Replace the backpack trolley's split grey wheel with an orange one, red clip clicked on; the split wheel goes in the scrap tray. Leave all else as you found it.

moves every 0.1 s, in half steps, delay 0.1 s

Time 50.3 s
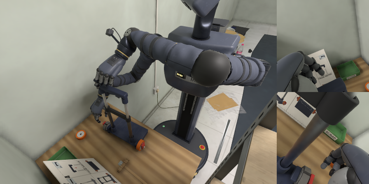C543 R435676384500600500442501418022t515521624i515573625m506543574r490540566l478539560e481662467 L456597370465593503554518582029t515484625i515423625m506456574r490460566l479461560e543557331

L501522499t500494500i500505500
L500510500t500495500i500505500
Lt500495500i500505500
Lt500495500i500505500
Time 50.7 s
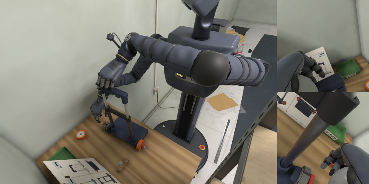C543 R435676384500600500442501418022t515521624i515573625m506543574r490540566l478539560e481662467 L456602370464593502553518583019t515477625i515429625m506456574r490460566l479461560e542557331

Lt500499499i499505500
Li500505500
Li500505500
Li500506500
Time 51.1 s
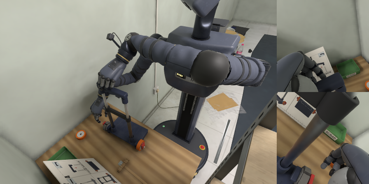C543 R435676384500600500442501418022t515521624i515573625m506543574r490540566l478539560e481662467 L456602370465593502553518583015t515476624i515436626m506456574r490460566l479461560e542557331

L501504499t501493499i501507498r500500499
L500512500t502475493i504523491m500500497r500500497l500500498
L501520501t505460483i508536480l501500497
L500526500t505457479i509539476m500500497r500500497
L499526499i509540476m500500497r500500497l501499497
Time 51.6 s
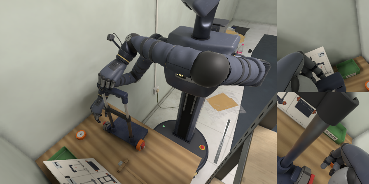C543 R435675384500600500442500418022t515521624i515573625m506543574r490540566l478539560e481662467 L457602370464593502553519583011t516473624i515438625m506456572r490460564l479461558e542558331

L499526499m500500497r500500497
Lt504461481m500500497r500500497l500500498
Lm500500497r500500497l500500498
hold
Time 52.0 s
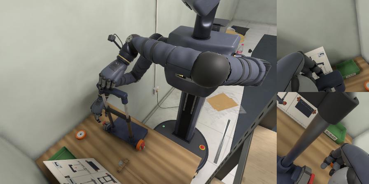C543 R435675384500600500442500418022t515521624i515573625m506543574r490540566l478539560e481662467 L457603371463593502553519583009t516469623i515435625m506456569r490460561l479460555e542558331

R497510497500498500500 Lm500500497r500499498l500499498
R493528496501492499500
R493542496501490499500 Lm500500497r500499498l500499498
R496546496501492499500e516506504
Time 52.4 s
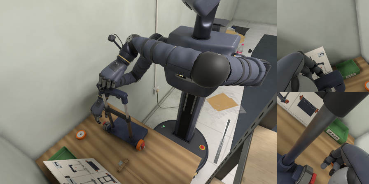C543 R435679384500600501445501416022t515521624i515573625m506543574r490540566l478539560e482662468 L457603370463593502553519583009t516469623i515435625m506456565r490459558l478459552e542558331

R497542497t500505500i500496500
R497538497500498500500 Lm500499499r499498499
R497528497i500496500
Rt500504500i500495500
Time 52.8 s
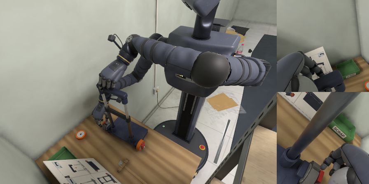C543 R435687384501600501448501415017t515525624i515570625m506543574r490540566l478539560e485663469 L457603370463593502553519583009t516469623i515435625m506455563r490458556l478458551e542558331

hold
Rt500503500i500495500
Rt500503500i500495500
Rt500504500i500495500
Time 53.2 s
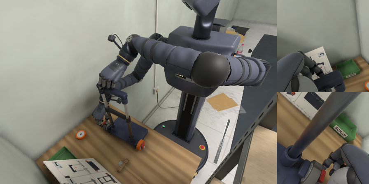C543 R435688384500600501448501415011t515528624i515565626m506543574r490540566l478539560e485663469 L457603370463593502553519583009t516469623i515435625m506455563r490457556l478458551e542558331

Rt500507498i501492497
Rt502523492i504477491m500500497r500501498l501500498
Rt504537483i507464481r500500497
Rt505540480i508461478m500500497r500500497l501500497
Rt505541479i508460477m500500497r500500497
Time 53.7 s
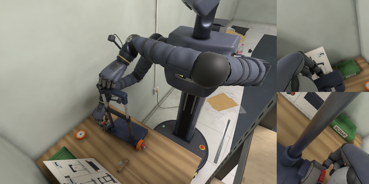C543 R435688384500600501447501415008t515530624i516563625m506543572r490540564l479539558e485663469 L457603370463593502553519583009t516469623i515435625m506455563r490457556l478458551e542558331

Rm500500497r500500497l501500497
R497502497m500500497r500500497
R494502497m500500497r500500497l500500498
Rm500500497r500501497l500500498
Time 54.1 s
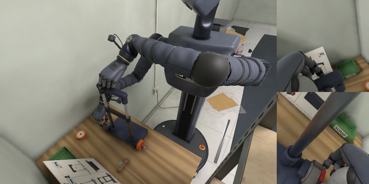C543 R435688384500600501447501415007t515531624i515563625m506544568r490540561l479539555e485663469 L457603370463593502553519583009t516469623i515435625m506455563r490457556l478458551e542558331

R494502497
Rm500500497r500501498l500501498
hold
hold
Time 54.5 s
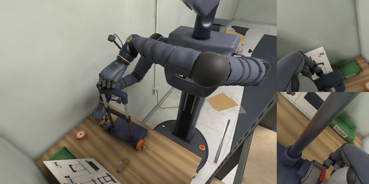C543 R435688384501600501448501415007t515531624i515563625m506544565r490541558l479540553e485663469 L457603370463593502553519583009t516469623i515435625m506455563r490457556l478458551e542558331

R494496497m500501499r499501499l500501499
R494490497
R496484496
R496478496r500502499l500501500
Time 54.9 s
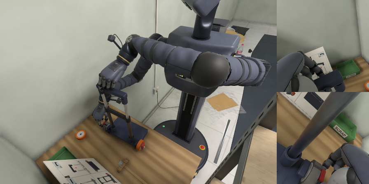C543 R434687383501600501448501415008t515531624i515563625m506545563r490542556l478541551e485663469 L457603370463593502553519583009t516468622i515434625m506455563r490457556l478458551e542558331

R497486497
R496488499
R496482499
R499474499
